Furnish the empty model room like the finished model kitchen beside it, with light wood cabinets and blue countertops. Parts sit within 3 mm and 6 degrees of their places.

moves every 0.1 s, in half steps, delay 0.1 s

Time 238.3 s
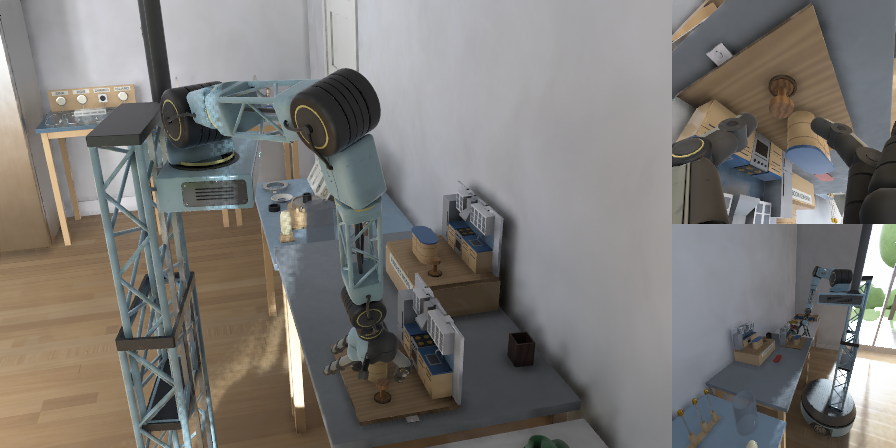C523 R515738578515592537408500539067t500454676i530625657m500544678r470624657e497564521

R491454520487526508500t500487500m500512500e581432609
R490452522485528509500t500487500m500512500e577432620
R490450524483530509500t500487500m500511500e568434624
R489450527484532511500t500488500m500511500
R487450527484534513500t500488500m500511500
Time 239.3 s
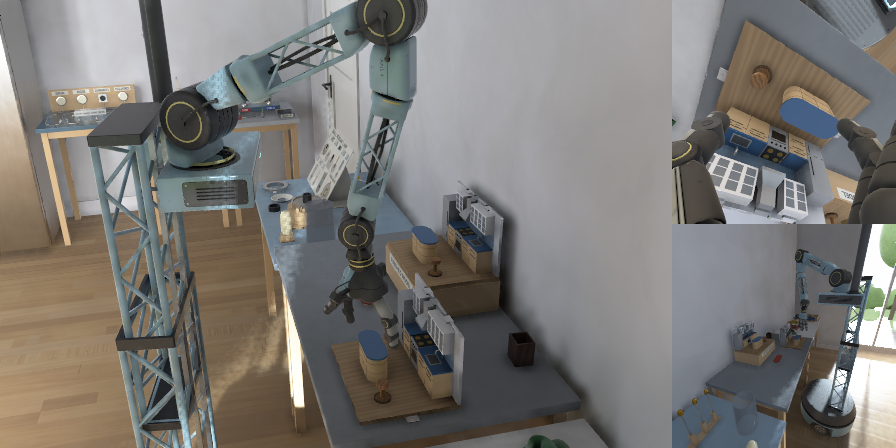C523 R510714589507600505440500580128t500423676i530624657m500575678r470625657e524531577

R491454526490534520500
R489458527491534520500
R488460525491534520500
R490468520493530520500
R493480520495524517500
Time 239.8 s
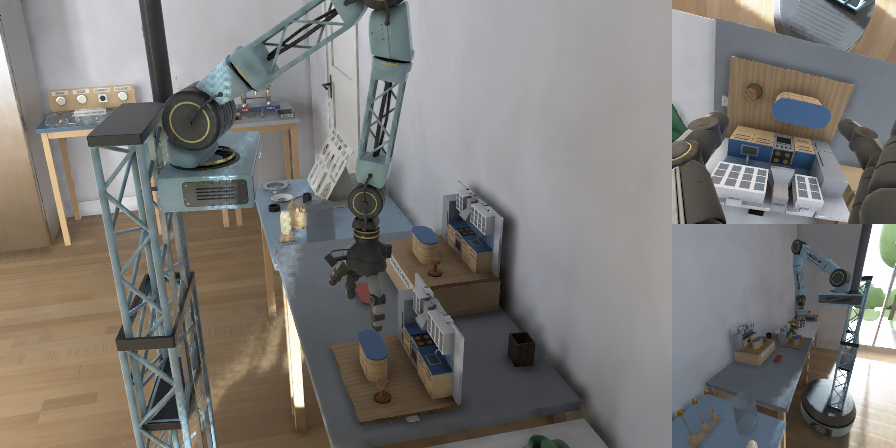C523 R507702595492600497468500595130t500422676i530624657m500576678r470625657e522518599

R496500513498516511500
R499520504499508506500
R498524498
hold
R500504500
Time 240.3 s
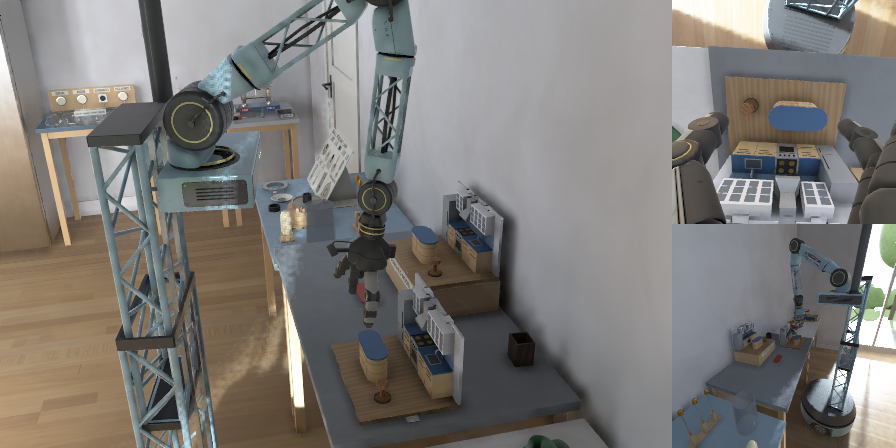C523 R505703598482598497480500598130t500422676i530624657m500576678r470625657e523519607

R500500500
hold
hold
hold
hold
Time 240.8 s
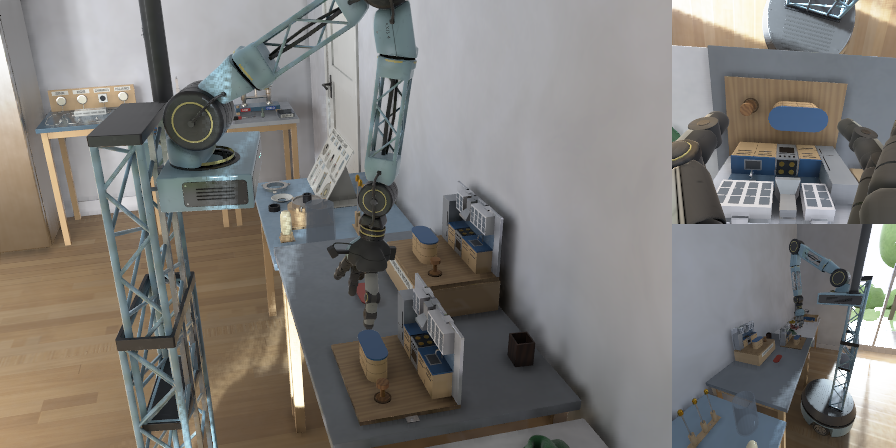C523 R506703598483598497480500598130t500422676i530624657m500576678r470625657e524519606

hold
hold
hold
hold
hold
